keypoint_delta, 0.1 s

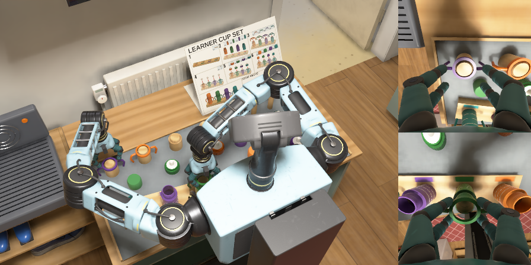R -21 1253 726, 0 100 0, 96 0 29, 39, tips 19 -27 131, 19 28 131, -19 30 131, -19 -28 131. L -373 1292 838, 0 100 0, 90 0 44, 61, tips 19 39 131, 19 -38 131, -19 -38 131, -19 38 131. Base. Camera 1403, -2 81 59, 100 3 0

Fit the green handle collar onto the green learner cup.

R500517500514501504486501496t499512497i500481494m500479494r500520494 L499510500497499498505499502t500500500i500500500m500499500r500500500 B500500500
